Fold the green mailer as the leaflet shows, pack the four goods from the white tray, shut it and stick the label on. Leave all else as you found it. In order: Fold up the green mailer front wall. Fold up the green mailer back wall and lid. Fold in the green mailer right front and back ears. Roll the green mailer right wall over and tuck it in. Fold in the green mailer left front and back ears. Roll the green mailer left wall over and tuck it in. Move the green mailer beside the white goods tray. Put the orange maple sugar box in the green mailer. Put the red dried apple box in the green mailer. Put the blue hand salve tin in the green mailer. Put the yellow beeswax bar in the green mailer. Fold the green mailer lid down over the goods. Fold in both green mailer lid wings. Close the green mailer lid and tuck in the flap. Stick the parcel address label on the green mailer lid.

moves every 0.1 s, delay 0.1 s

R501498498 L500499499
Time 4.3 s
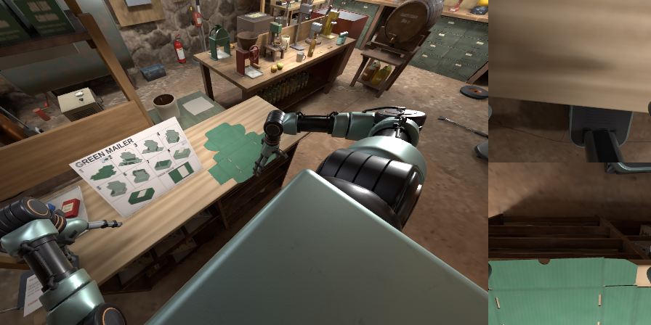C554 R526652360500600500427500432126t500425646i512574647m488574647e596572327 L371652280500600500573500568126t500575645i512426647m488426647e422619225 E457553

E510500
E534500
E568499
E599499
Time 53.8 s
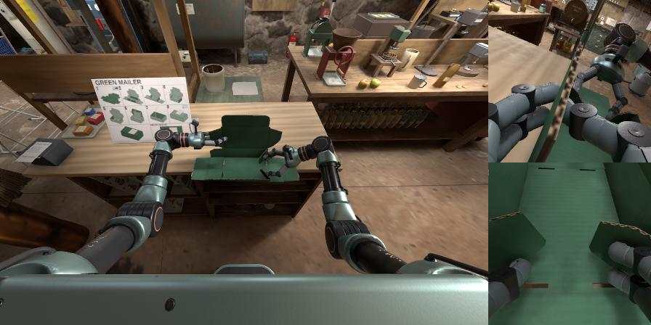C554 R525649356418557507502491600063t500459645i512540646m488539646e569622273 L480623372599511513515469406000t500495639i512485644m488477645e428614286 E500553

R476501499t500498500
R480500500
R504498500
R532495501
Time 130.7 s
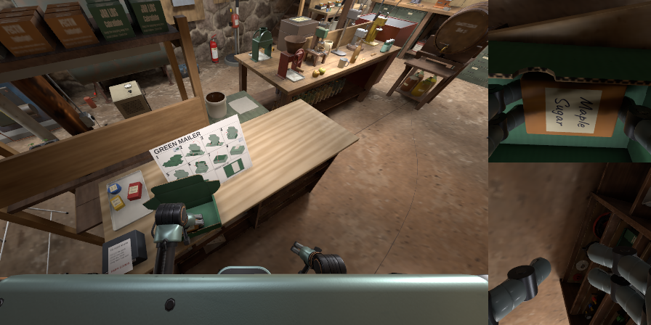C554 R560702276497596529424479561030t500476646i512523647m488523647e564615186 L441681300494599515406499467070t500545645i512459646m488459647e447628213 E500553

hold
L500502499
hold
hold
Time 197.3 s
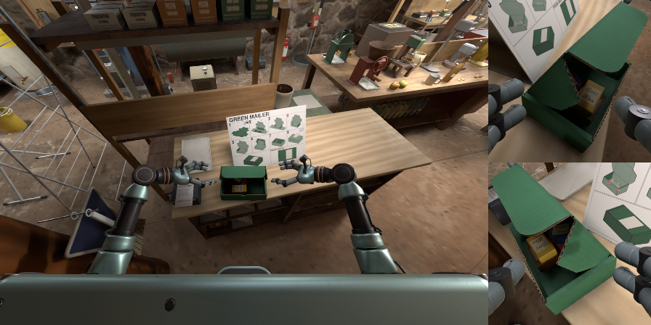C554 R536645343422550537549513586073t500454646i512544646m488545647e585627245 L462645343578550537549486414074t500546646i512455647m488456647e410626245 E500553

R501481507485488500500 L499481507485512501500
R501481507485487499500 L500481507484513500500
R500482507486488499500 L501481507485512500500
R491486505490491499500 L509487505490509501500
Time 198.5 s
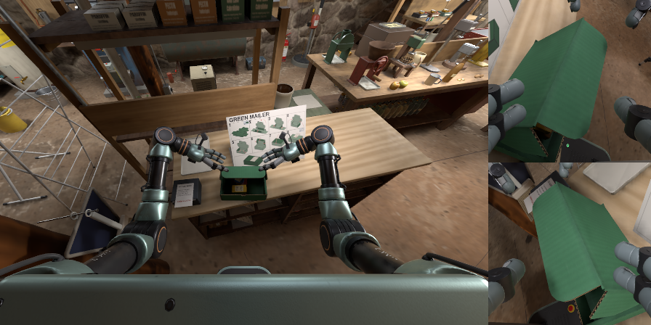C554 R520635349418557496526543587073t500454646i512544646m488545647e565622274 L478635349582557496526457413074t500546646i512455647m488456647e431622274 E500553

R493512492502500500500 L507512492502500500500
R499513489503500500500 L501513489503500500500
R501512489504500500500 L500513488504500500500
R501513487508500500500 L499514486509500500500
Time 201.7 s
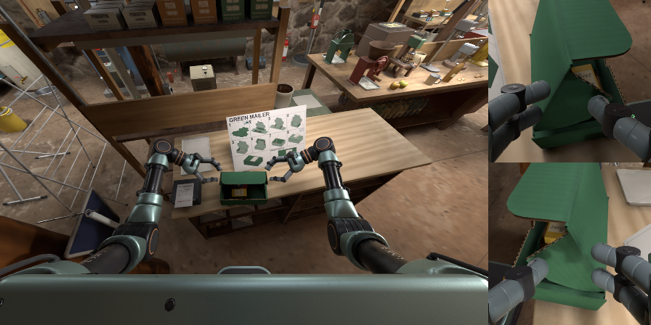C554 R529652347418556488478488597035t500473645i512526647m488526647e571620274 L469652347582556489479512403035t500525645i512476646m488471646e425621273 E500553

R494505501 L506506501505506500500
R490504497502498500500 L511504498
R487503496 L513502497
R487502496 L513502497501500501500
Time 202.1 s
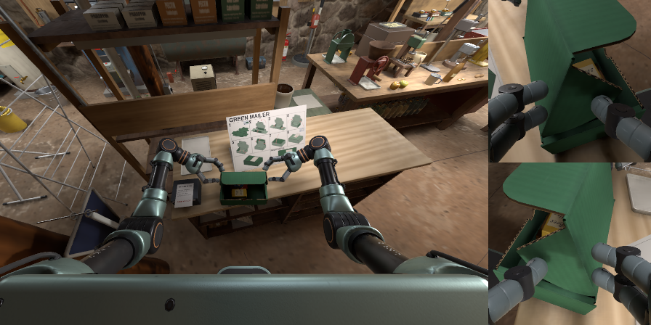C554 R527654348419557485468480593036t500473646i512526647m488526647e568619277 L471655347581557486470519407035t500527645i512475646m488474646e428620275 E500553

R487501497501500500500 L513501498502500500500
R488502498503500500500 L513502498503500500500
R492504498508500500500 L508504498508500500500
R497506498514500500500 L502506497514500500500
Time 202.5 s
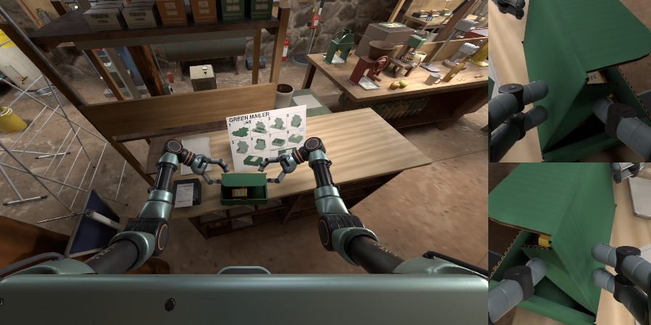C554 R522655348420557485468479592036t500473646i512526647m488526647e565620276 L476655347581558487470521407036t500527645i512475646m488474646e431621275 E500553

R501507497517501500500 L499508497516499500500
R502508497517501501500t500501500 L499508497516499500500
R502509498515500501500 L499509498515500500500
R501508501512500500500 L498508500513500500500t500499501
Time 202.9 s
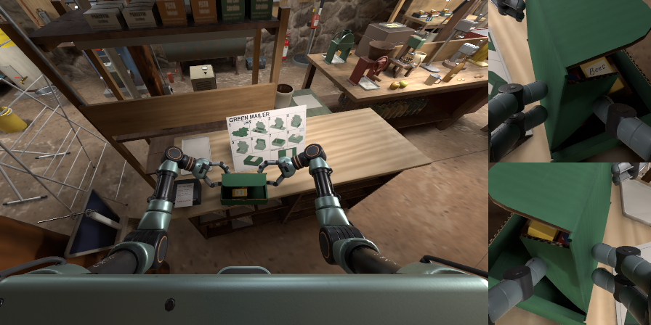C554 R522659347419559498468459586037t500472646i512526647m488526647e566624269 L477659347581559500470540414036t500528645i512474646m488474646e431625267 E500553

R500505502507500500500 L499506501508500500500
hold
Rt500502499
R500499499
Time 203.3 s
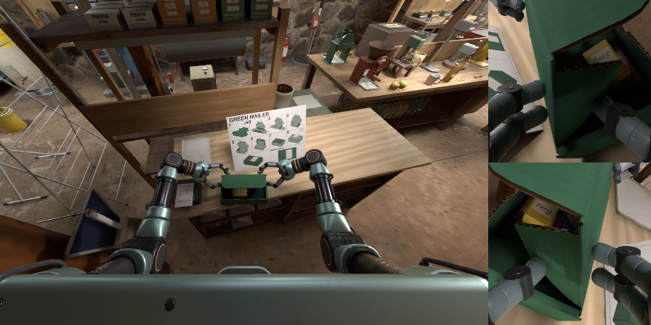C554 R522661348419559505468450580036t500472646i512526647m488526647e566625266 L476661347581559507470551419037t500527646i512473647m488474646e431627264 E500553

R500499497t500498500i500504500m500504500 L500499498499500500500t500503499i500498500m500496500
R501497491496501500500t500487500i500513500m500512500 L500497492495500500500t500513499i500488500m500488500
R503495484491501500500t500477500i500518500m500518500 L500495486491501500500t500523498i500478499m500481500
R504494482487501500500t500477499 L499494484487501500500t500523498i500480499
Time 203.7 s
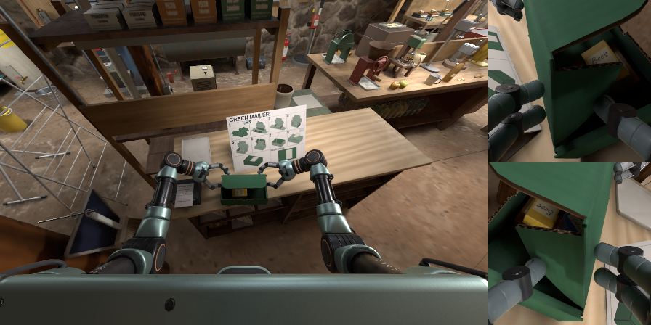C554 R522661347419559504468451581043t500470645i512530647m488530647e566626264 L476661346581559505470548418044t500531646i512470647m488470647e430627263 E500553

R504495484486501500500t500484499 L497494485486500500500t500516499i500490500
R503494488485500500500t500498500i500504500 L497494487486500500500t500502500i500499500
R503494489485500500500t500504501 L497494488485500500500t500495501
R502494490485500500500t500506501i500501500 L497494490485500500500i500502500
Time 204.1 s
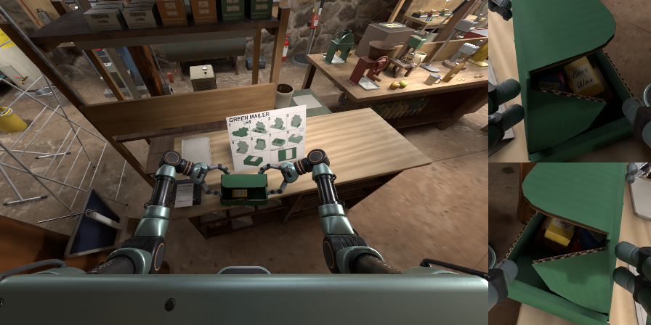C554 R523659341419559493470468590080t500448645i512545647m488544647e567626265 L475659340580559493469532410082t500553644i512453646m488454647e430626264 E500553

R502494490486500500500 L497494490486500500500t500496501m500501500
R502493490486500500500t500502500i500499500 L499493490486500500500m500502500
R501492490486501500500 L500492491485498499500
R500492491485503500500 L501492492485497499500m500503500
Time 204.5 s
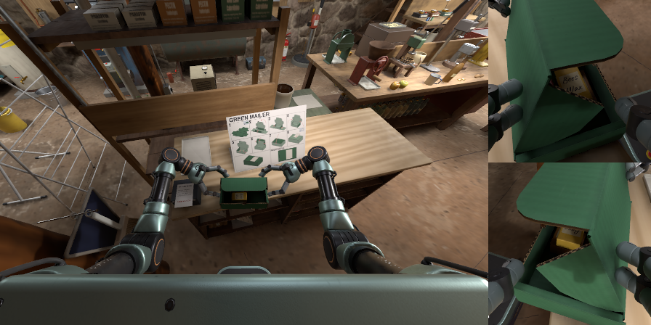C554 R524657336419556482470487595075t500453646i512546647m488545647e568624267 L474657336580557481469512406076t500546645i512454646m488453646e429625267 E500553

R498493492486505500500 L501493492486496500500
R496494493488508500500 L504494492488493500500
R494495493491510500500 L506495493491489500500
R493498493495513499500 L508498494495486501500m500501500
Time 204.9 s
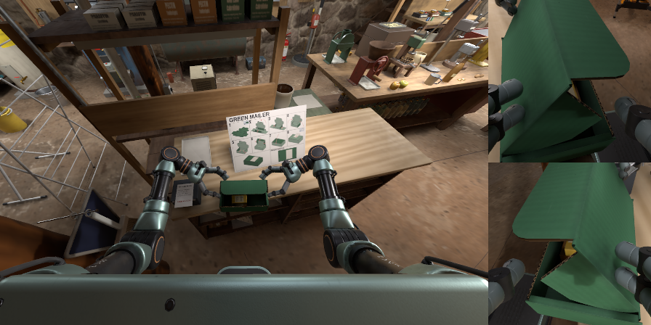C554 R523654333418552477477507597074t500454646i512545647m488545647e568624267 L475654333582552476476493403075t500546646i512454646m488455646e429625267 E500553

R491501494500516499500 L509501494500484502500
R490503496503517499500 L511503496503483502500
R490504498504516499500 L511505497505484501500
R490506499506515499500 L510506499506485501500
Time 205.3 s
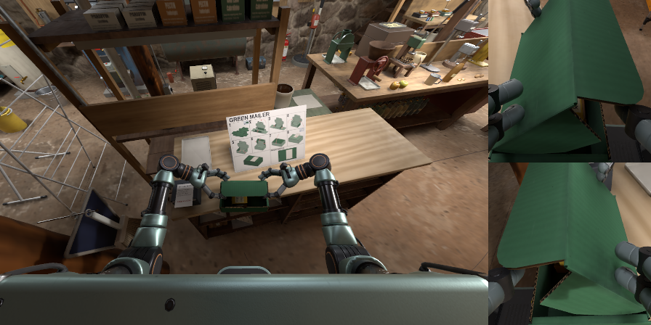C554 R520654332415552494498509600074t500454646i512545647m488546647e568628256 L479654332584553494498491400075t500546646i512454646m488454646e430629256 E500553

R490508499507515499500t500502500i500498500m500498500 L510508499507485500500
R491508499507514500500t500506500i500495500m500495500 L509508499507486500500
R492507499507512501500t500499500i500500499m500499500 L508508499507488500500
R495508499508507500500t500498500 L505508500508493500500
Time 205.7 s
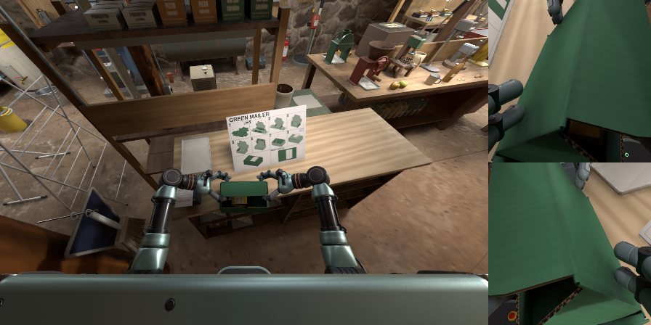C554 R516657333417553514517501599073t500455646i512544647m488545647e564631244 L482657333583553514517499402075t500546646i512454646m488455646e433632243 E500553

R498508500508503500500i500503500 L502508500508497500500
R500506500 L499506500
Rm500499500 Lm500502501
L500501499
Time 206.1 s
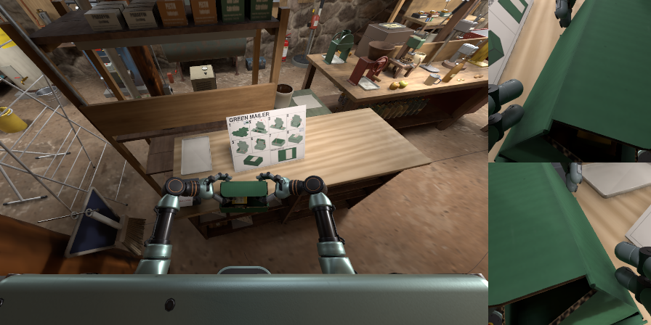C554 R515660334418550527526491596074t500454646i512545647m488546647e562632239 L484660334582551527526509404075t500546646i512454646m488454646e435632238 E500553

hold
R501499499 L499499499
R509500503m500498500 L490499503m500503500
R520500507500501500500 L481500507
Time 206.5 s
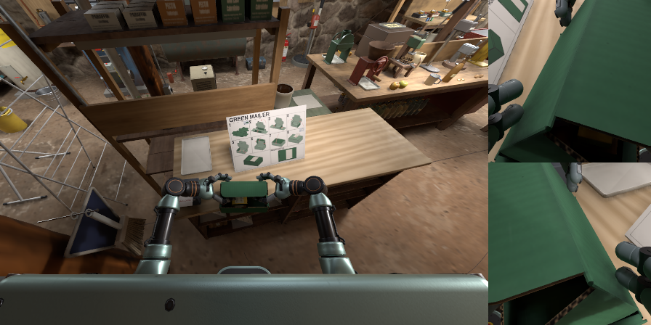C554 R515660334418550527526491596074t500454646i512545647m488546647e563632238 L484661334582551527526509404075t500546646i512454646m488454647e435632238 E500553

R529500505500504499500 L472501504500496501500m500503500
R533502498500507497500 L468502496500492503500m500501500
R526506481500510496500m500501500 L475505480500489504500
R515509468500512495500m500501500 L486509468501488505500m500499499
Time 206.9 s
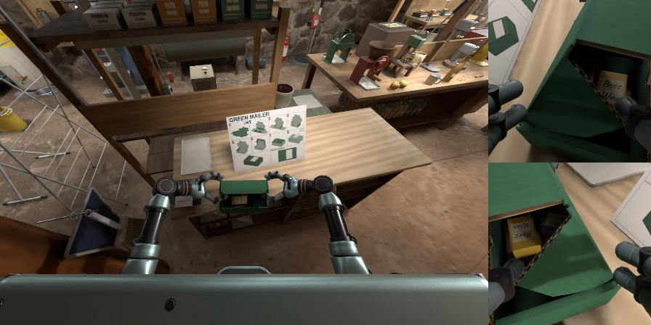C554 R524661335420552530529491595074t500454646i512545647m488545647e572631237 L475661335580552530529509405074t500546646i512454646m488456647e425631236 E500553

R505515464500513495500 L495515464500488505500
R501519471500511495500 L500519471500489505500m500499500
R498524485499508494500 L502524485498492505500m500499500
R497525497497505494500 L503524497497495505500
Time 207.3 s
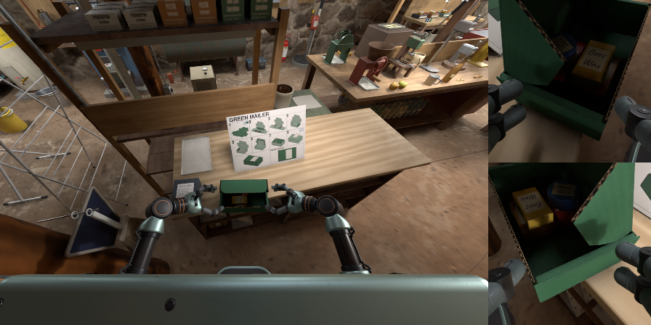C554 R530667324431558543545488588074t500454646i512545647m488545647e573629220 L469668324569558543545512412074t500546646i512454646m488456646e425629220 E500553

R496518506 L503518507498498504500
R497508511 L503509511
R499503514 L501502514
R500500516 L500500516
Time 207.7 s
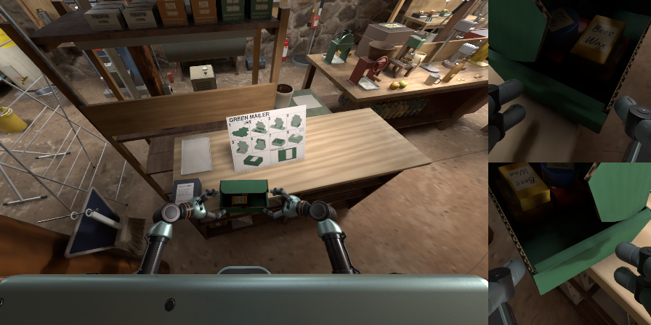C554 R528675324436562545549488587074t500454646i512545647m488545647e567630219 L470675324564563545548513413075t500546646i512454646m488455647e431630219 E500553

R500499519 L500499520
R499499522 L500499522
R499499522 L500499522
R500499520 L500499520
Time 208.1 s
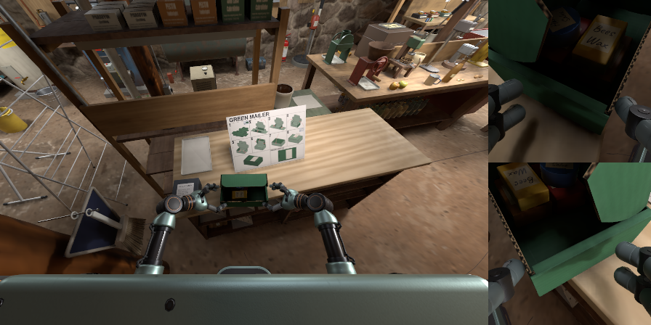C554 R528675333436562544548488587074t500454646i512545647m488545647e566631228 L470675333564563545548513413075t500547646i512454646m488455647e432631227 E500553

R500499515 L500499514
R500498510 L500499510t500499500
R500499504 L499499504
hold
